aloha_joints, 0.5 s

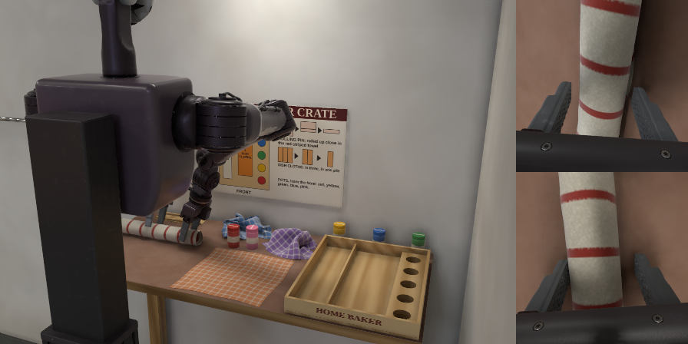R joints 84 5 -118 76 -42 6 75, 473 94 32, -1 34 -94, 100 -1 -1, 63. L joints 88 19 -129 60 -75 34 37, 475 223 44, -44 0 -90, 90 -1 -44, 60. Torso joints 830. Base. Camera -828 -661 672, 89 35 -28, 37 -93 0
[1.535, 0.339, -2.246, 1.052, -1.304, 0.590, 0.652, 0.54, 1.466, 0.087, -2.059, 1.334, -0.726, 0.112, 1.305, 0.57, 0.830, 0.000, 0.000, 0.000]

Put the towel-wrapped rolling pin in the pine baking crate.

[1.616, 0.663, -2.132, 1.586, -1.098, 0.105, 0.907, 0.54, 1.466, 0.086, -2.059, 1.332, -0.726, 0.113, 1.304, 0.57, 0.830, 0.000, 0.000, 0.000]
